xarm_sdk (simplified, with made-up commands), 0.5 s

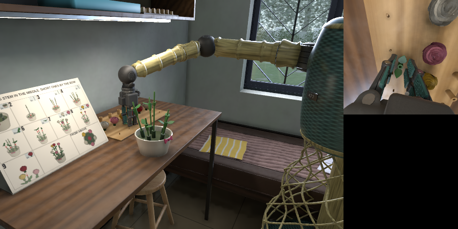R 907 -318 33, -1 0 -100, 62 -79 -1, 31. Camera 839 855 493, -11 -93 -34, -99 11 2
arm.set_servo_cartesian([906.7, -318.2, 33.0, -179.5, 0.4, 38.0])
arm.set_gripper_position(233)

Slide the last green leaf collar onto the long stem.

arm.set_servo_cartesian([907.2, -318.1, 42.6, -179.5, 0.4, 38.0])
arm.set_gripper_position(0)
